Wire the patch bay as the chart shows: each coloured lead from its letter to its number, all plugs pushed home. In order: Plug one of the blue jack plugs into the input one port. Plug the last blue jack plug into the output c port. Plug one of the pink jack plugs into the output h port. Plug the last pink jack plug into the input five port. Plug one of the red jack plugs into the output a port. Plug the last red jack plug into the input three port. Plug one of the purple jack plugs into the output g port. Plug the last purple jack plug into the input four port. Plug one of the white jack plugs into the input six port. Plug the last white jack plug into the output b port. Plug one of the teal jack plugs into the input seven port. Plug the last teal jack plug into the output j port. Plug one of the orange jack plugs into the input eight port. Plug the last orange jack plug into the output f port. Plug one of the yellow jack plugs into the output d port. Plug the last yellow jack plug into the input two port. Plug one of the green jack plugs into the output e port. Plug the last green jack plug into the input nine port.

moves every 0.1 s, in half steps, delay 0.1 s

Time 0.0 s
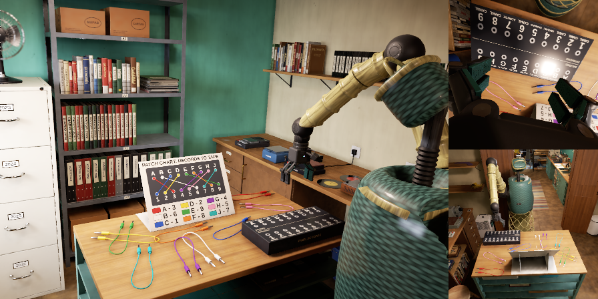C515 R581631622500600501412500453112e638496548

hold
R500492500
R500480500
R494468501496490499500
R487456504492476497500
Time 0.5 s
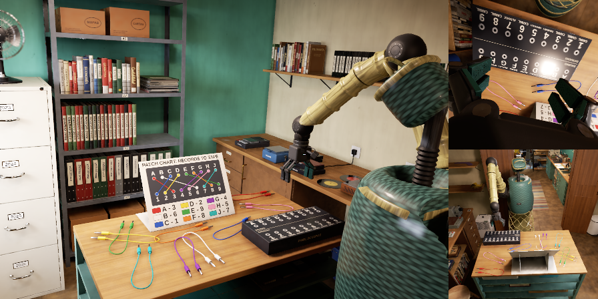C515 R580627622500600500413500450112e640495548

R478464509489460492500
R468480513486446488500
R463494516484440483500
R461498516485438481460
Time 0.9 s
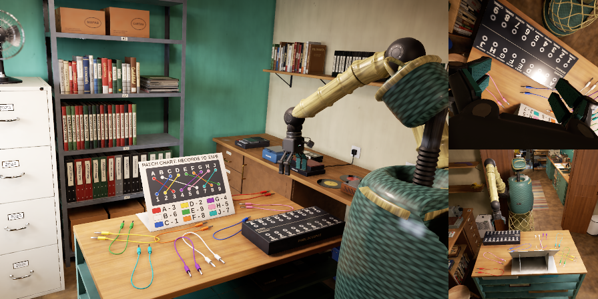C515 R574621625511599492438501422112e639500555

R461498514487438482460
R461498514491436480460
R459498516493436479460
R455498515495438477462
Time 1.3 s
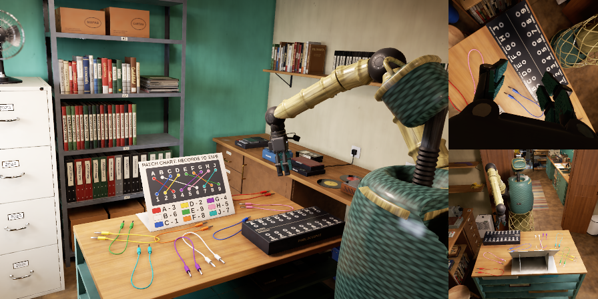C515 R566620629530595494482500402057e628508562

R455498513499438478500
R456498511503438478500
R456500511505438479500
R452506511507436479500
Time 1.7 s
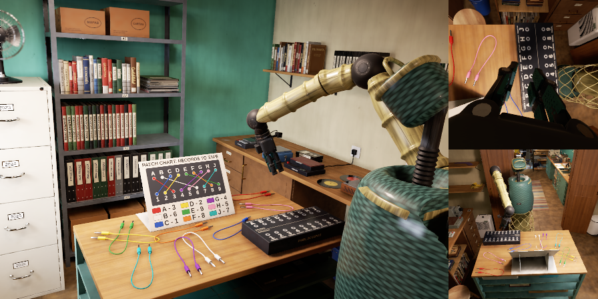C515 R556620632544589513530500405031e615512559

R449520512511438481500
R448534510513438482500e453512478
R452560509512446486500
R461590506512458490500
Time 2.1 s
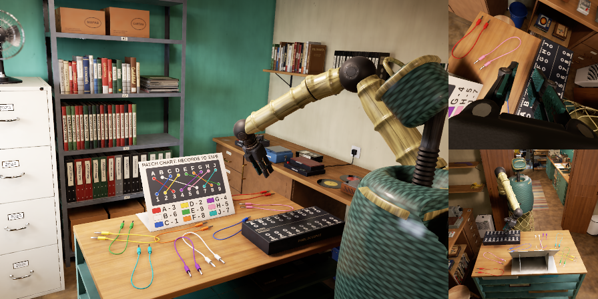C515 R544628634544580541569499427031e604515556

R471610506509472493500
R481618503505484497500e447552514
R490614500502490500500e456554521
R496608499e465556527
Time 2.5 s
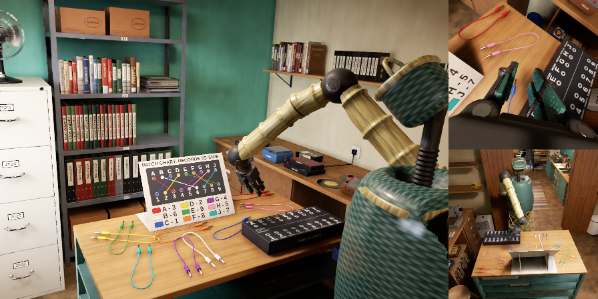C515 R539653635540577550579499439031e592527558

R498592498502498502500e487554543
R500574500e496546540
R502552500e493532521
R502532498e491520509
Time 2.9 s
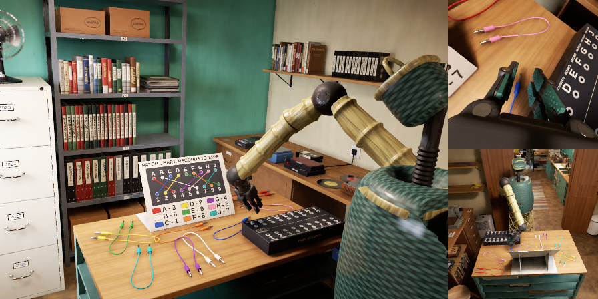C515 R539670635539577551580500439031e589537565

R500514498
R500504500
hold
hold
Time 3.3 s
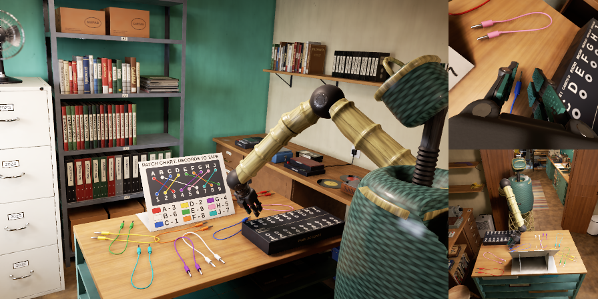C515 R539672634539577551580500440031e588538565

hold
R498502498
R498508498
R496510497
R497510495
R499510496
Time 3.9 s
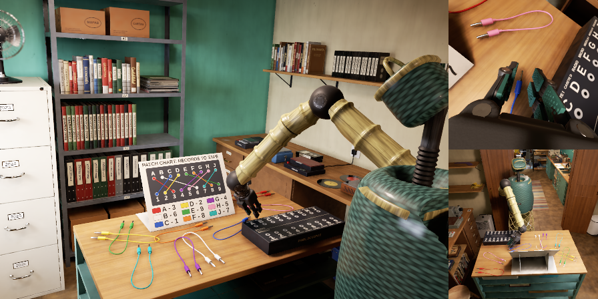C515 R539673634539577551580500439031e587539565

R498510498
R500510500
R500510500
R500510500
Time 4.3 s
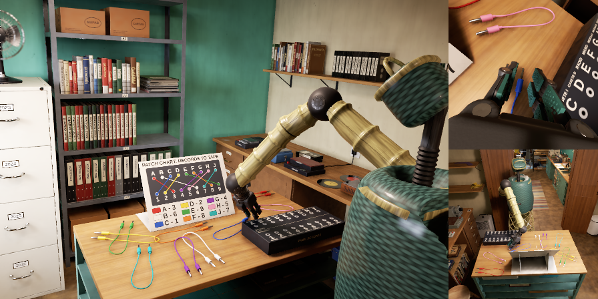C515 R539676634539577551580500440031e586541566

R500510500
R500510500
R500512500
R500512498
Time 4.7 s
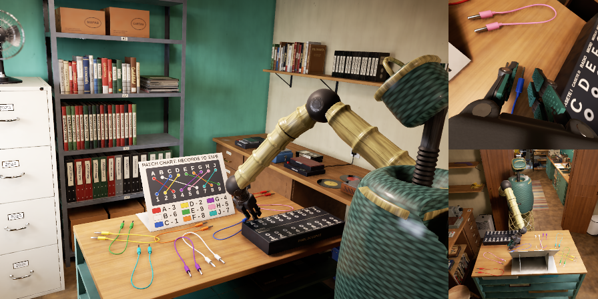C515 R538678634539577551580500440031e585542566

R500510498e501510508
R500510500e506512515
R502512500e506512515
R500512500e504512513
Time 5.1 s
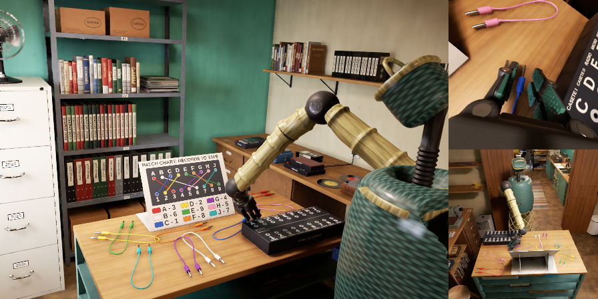C515 R538681634539577551580500439031e586545568

R498510498e506510513
R500500498e498500498
hold
hold
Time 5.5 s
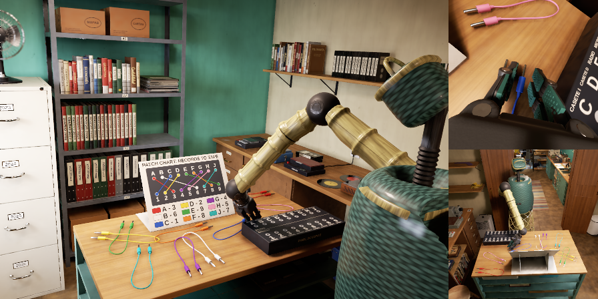C515 R539681634539577551580500439031e586545568

hold
R500500500
hold
R500500500500500498469
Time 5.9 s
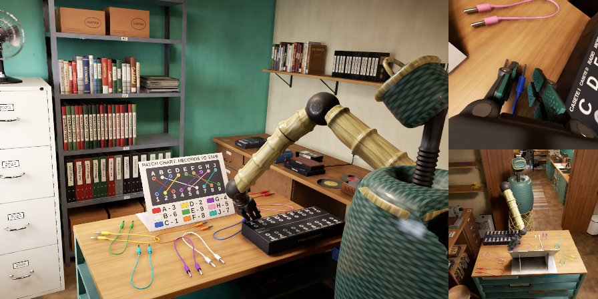C515 R538681634539577551580500439031e586545568

hold
hold
hold
hold
